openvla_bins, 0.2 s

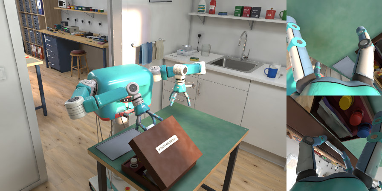R 32 160 1190, 43 90 -2, 65 -29 70, 54, tips 0 -33 123, 97 0 107, 0 34 123, -99 0 106. L 234 41 1498, 4 93 36, 75 22 -63, 126, tips 0 72 123, 96 0 109, 0 -73 123, -96 0 109. Base. Camera 847, 2 -91 -41

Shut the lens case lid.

121 136 138 132 126 131 78 128 128 128 128 128 128 128 128 128 128 128 128 128 128 128 128 128 128 255 128 128 128 128 128 128 128 128 128 128 128 128 128 128 128
